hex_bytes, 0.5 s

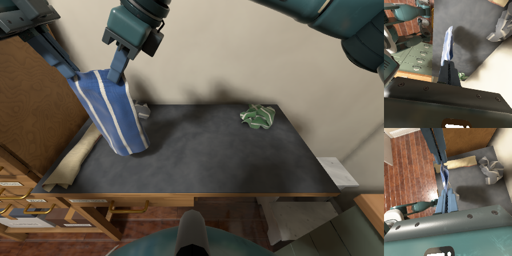R -150 127 299, -59 81 2, 1 -2 100, 3. L -239 119 301, 37 93 1, 0 -2 100, 3. Base. Head 0 42. Camera 1290, 0 67 74, 100 0 0

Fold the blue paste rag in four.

8277ED8238467C97FEF4C8467E280381A8047F4F71800800800800800
